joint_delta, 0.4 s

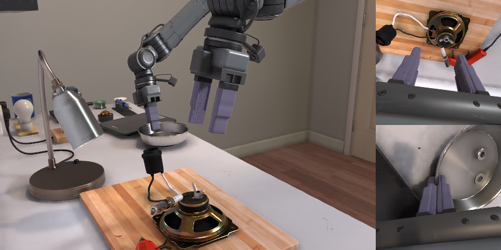R joints 11 -2 13 46 -28 -57 11, 413 -173 31, 0 34 -94, 0 94 34, 4. L joints 11 -1 15 76 0 -72 -15, 535 332 189, 26 0 -97, 1 100 0, 58. Torso joints 771. Camera 861 857 367, -46 -84 -29, -87 49 -3

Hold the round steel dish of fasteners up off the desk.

R485493505541487475512496
